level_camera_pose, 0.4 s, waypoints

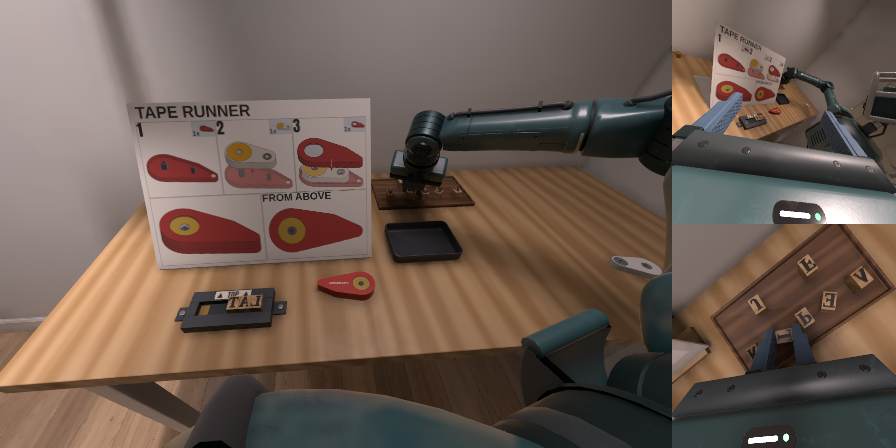R 194 353 532, 17 86 48, 94 1 -34, 23. L -421 65 43, 73 11 68, 65 -44 -62, 110. Base. Head -19 42. Camera 394, 0 67 75, 100 0 0
R548588383517586548594501466023 L395516261573511568565456438110 B500500500 E500500

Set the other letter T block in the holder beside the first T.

R548578380513586550596501472015
